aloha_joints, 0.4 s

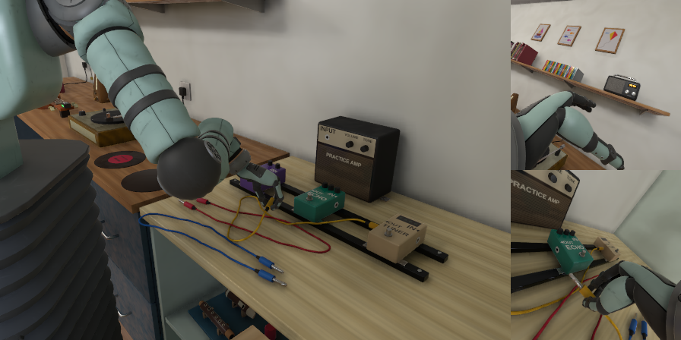R joints -33 33 9 121 133 118 -101, 147 -535 823, 14 -17 -98, -43 -90 10, 8, tips 13 28 105, 19 49 106, 4 49 105. L joints 29 43 -23 118 66 -19 66, 483 69 1176, 12 -98 -14, -91 -5 -41, 81, tips 13 10 103, 18 -89 104, 3 -89 105. Torso joints 318. Camera -629 -482 1234, 92 -2 -39, -2 -100 0
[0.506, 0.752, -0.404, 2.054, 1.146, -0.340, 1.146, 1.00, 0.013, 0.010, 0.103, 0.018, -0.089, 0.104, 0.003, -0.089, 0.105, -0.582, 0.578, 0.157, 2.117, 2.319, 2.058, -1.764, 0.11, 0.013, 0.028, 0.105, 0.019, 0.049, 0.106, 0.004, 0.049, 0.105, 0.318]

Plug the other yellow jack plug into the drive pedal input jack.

[0.506, 0.752, -0.405, 2.054, 1.147, -0.340, 1.146, 1.00, 0.013, 0.010, 0.103, 0.018, -0.089, 0.104, 0.003, -0.089, 0.105, -0.566, 0.611, 0.073, 2.107, 2.327, 1.828, -1.786, 0.00, 0.016, 0.047, 0.098, 0.017, 0.036, 0.101, 0.004, 0.042, 0.103, 0.318]
